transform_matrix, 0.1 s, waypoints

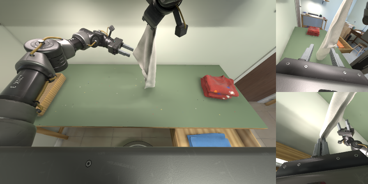R 552 -59 1262, 83 8 -55, -46 65 -60, 3. L 663 51 1059, -30 -92 -24, -95 31 0, 55. Base. Head 0 54. Camera 124 -1 1383, 58 0 -81, 0 -100 0
right matrix: -0.306 -0.462 0.832 0.552 -0.754 0.651 0.084 -0.059 -0.581 -0.602 -0.548 1.262; gripper: 0.003
left matrix: -0.074 -0.950 -0.305 0.663 -0.229 0.313 -0.922 0.051 0.971 0.002 -0.241 1.059; gripper: 0.055
base: 0.000 0.000 0.000
head: 0.001 0.951

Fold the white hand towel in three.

right matrix: -0.303 -0.463 0.833 0.551 -0.755 0.650 0.087 -0.058 -0.581 -0.603 -0.547 1.263; gripper: 0.000
left matrix: -0.071 -0.954 -0.291 0.659 -0.227 0.300 -0.927 0.041 0.971 0.000 -0.238 1.056
base: 0.000 0.000 0.001
head: 0.019 0.940
